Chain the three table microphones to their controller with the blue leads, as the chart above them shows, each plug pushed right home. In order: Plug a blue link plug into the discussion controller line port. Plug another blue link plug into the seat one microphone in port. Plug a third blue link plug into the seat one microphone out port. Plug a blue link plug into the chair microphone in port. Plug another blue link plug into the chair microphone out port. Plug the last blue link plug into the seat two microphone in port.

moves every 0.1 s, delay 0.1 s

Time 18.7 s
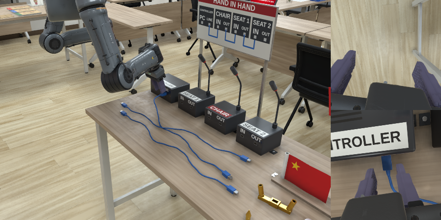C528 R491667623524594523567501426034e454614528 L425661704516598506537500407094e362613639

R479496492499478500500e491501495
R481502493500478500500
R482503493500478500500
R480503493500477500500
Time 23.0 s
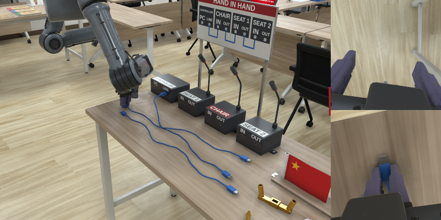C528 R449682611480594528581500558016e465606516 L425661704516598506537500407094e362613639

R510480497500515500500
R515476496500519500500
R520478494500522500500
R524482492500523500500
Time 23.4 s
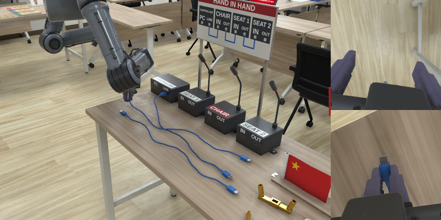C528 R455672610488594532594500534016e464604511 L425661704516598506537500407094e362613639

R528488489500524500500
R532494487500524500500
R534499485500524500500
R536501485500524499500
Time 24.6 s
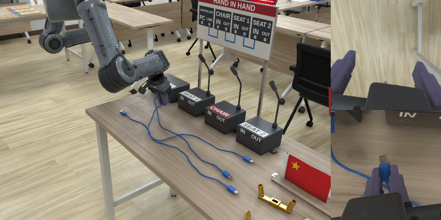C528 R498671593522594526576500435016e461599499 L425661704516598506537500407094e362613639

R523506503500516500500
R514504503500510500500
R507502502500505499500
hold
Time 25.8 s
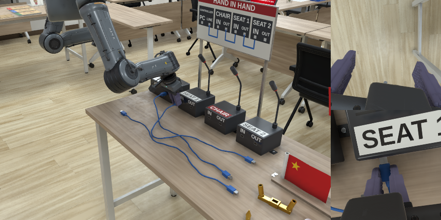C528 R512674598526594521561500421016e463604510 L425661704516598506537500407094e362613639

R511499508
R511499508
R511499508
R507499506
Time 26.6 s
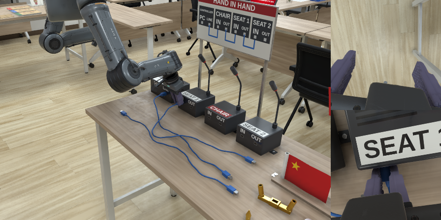C528 R514674600527594521561500421016e465605512 L425661704517598506537500407094e362613639

hold
hold
R500500500
hold
hold
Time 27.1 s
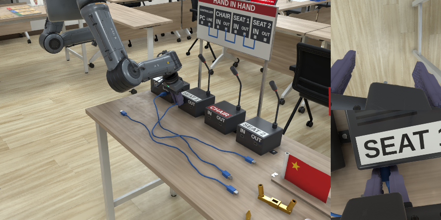C528 R514674600527594521561500421016e465605512 L425661704516598506537500407094e362613639

hold
R499500499500500500518
hold
hold
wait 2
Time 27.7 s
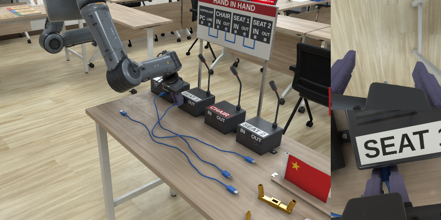C528 R514674600527594521561500421023e464605512 L425661704516598506537500407094e362613639

R500500500
R499496499
R494486496500498500500
R487478493500493500500
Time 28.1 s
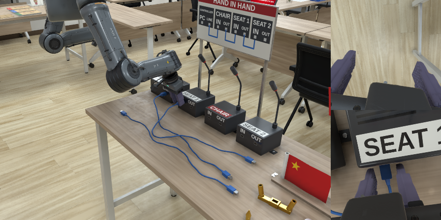C528 R512671599527594522562500422034e464604511 L425661704516598506537500407094e362613639

R478474491500486500500
R472478491500481500500
R468490493499478500500
R468500495499476500500
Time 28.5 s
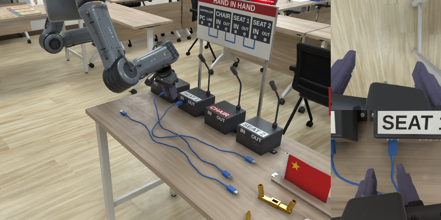C528 R501663595521594527580500441034e463601503 L425661704516598506537500407094e362613639

R468503496500475501500
R468503495500475501500
R468503494500475500500
R467504494500475500500
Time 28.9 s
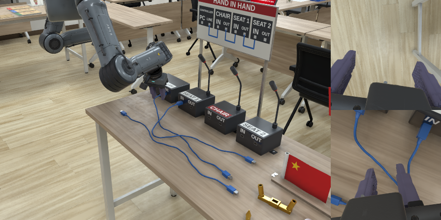C528 R489664593510594532595500470034e462598498 L425661704516598506537500407094e362613639

R467504495500475500500
R468503495500475500500
R468503494500476501500
R468503493500476501500
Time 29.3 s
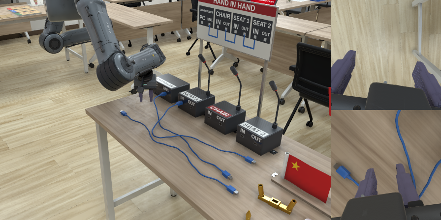C528 R473666590496594533599500513034e461594493 L425661704516598506537500407094e362613639

R468503494500476500500
R468503494500476500500
R470503494500477500500
R475503495500480500500
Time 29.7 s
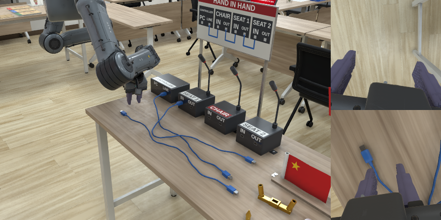C528 R459667587484594530588500547034e461593492 L425661704516598506537500407094e362613639

R481502496500485500500
R488501497500491500500
hold
R499500500500499501500
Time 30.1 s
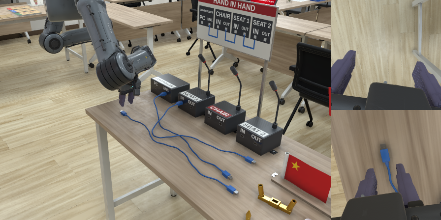C528 R453668585480594527580499560034e461594493 L425661704516598506537500407094e362613639

hold
hold
hold
R499508502
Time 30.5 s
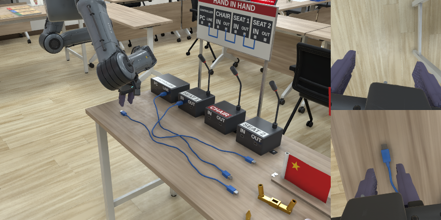C528 R453668586479594527580500560034e461594493 L425661704516598506537500407094e362613639

R497517505
R494526509500499499500
R493531510
R494526508500499500500
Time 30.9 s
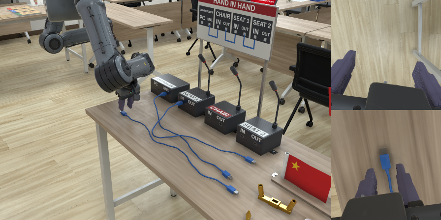C528 R451678589479594527579500561034e457598496 L425661704516598506537500407094e362613639

R497518505
R499509502
hold
hold
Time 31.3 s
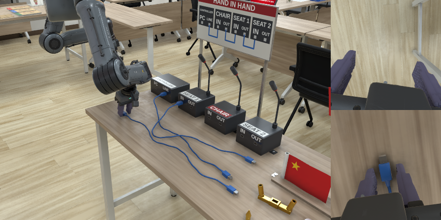C528 R450683590479594527579500562034e456600498 L425661704516598506537500407094e362613639

R500500500500500500466
hold
hold
hold
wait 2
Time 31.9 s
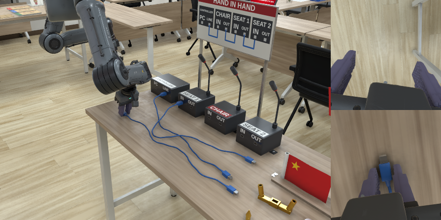C528 R450683590479594527579500562017e456600498 L425661704516598506537500407094e362613639

hold
hold
R503493500500504500500
R507485500500510500500
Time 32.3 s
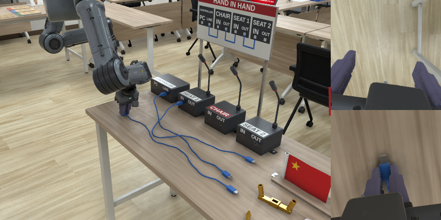C528 R450683590479594527579500561016e456600498 L425661704516598506537500407094e362613639

R512478499500515500500
R516473498500519500500
R522474497500522500500
R527480494500524500500
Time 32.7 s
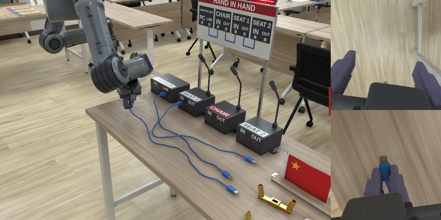C528 R458671590488594532594500535016e456596493 L425661704516598506537500407094e362613639

R533488493500525500500
R537494492500524500500
R540499491500524500500
R541501489500524500500
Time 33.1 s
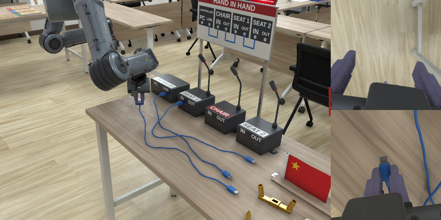C528 R473668586500594534600500499016e457592489 L425661704517598506537500407094e362613639

R541502489500524499500
R542502489500524499500
R542502489500524500500
R542503490500524500500
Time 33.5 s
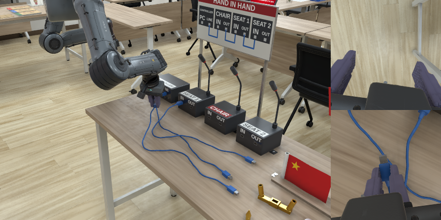C528 R489669582511594532594500467016e457591488 L425661704516598506537500407094e362613639

R541504492500524500500
R540505495500524500500
R537507500500523499500
R532509503499521499500
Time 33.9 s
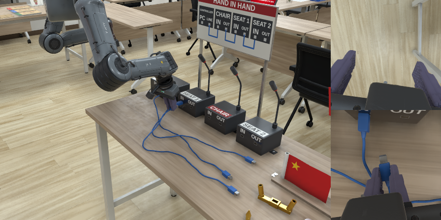C528 R508671580522594526576500435016e458594492 L425661704516598506537500407094e362613639

R524508505499515500500
R516506504500510500500
R508503502
hold
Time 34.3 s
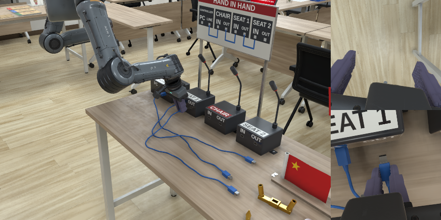C528 R517674582527594520561500421016e459600500 L425661704516598506537500407094e362613639

R500500500500500500500
hold
R501499501
R505499504
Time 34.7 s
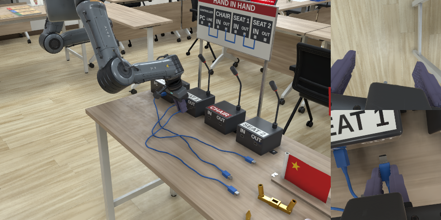C528 R517674582527594520561500421016e460600500 L425661704516598506537500407094e362613639

R509500507
R510500508
R510500507500499500500
R509500507
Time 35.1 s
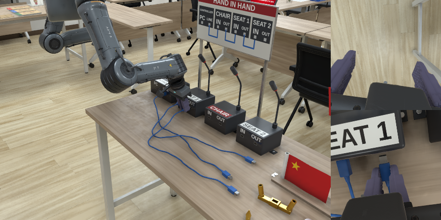C528 R521674585527594521561500421016e462601504 L425661704516598506537500407094e362613639

R509500507
R511499509
R511499509
R510499508
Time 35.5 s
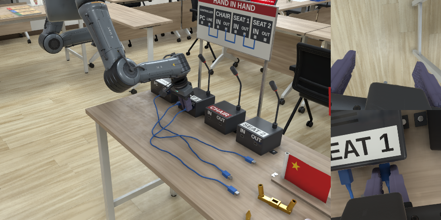C528 R524674586526595520562500421016e464603508 L425662703516598506537500407094e362613639

hold
R503500502
R499500499
R498499499
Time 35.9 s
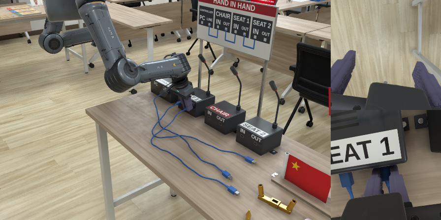C528 R524674587527594520561500421016e464602507 L425661704516598506537500407094e362613639

R498499499
hold
hold
R500500500500500500500
hold
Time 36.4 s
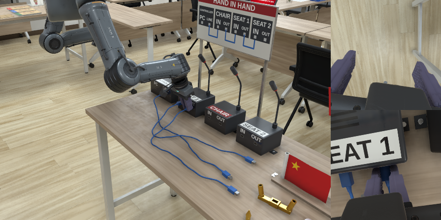C528 R524674587527594521561500421016e463602506 L425661704516598506537500407094e362613639

hold
R499500499
R499500499500500500518
hold
hold
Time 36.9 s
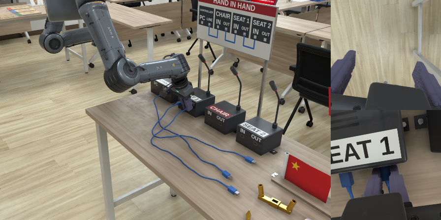C528 R524674587527594521561500421016e463602506 L425661704516598506537500407094e362613639

hold
hold
hold
R499496499500501500500
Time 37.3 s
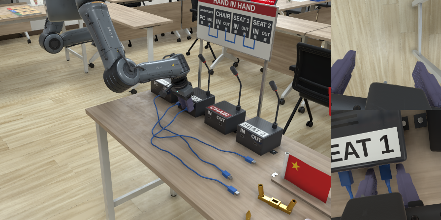C528 R523674586527594521561500421034e463602506 L425661704516598506537500407094e362613639

R496487496500503500500
R494479488500506500500
R496474475500512500500
R501477462500518501500
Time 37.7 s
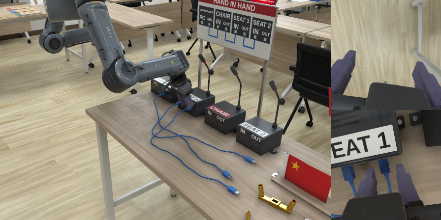C528 R522668583529594519555500417034e461601502 L425661704516598506537500407094e362613639

R508489454500522501500
R513499451500524500500
R515503450500525500500
R515503450499524500500
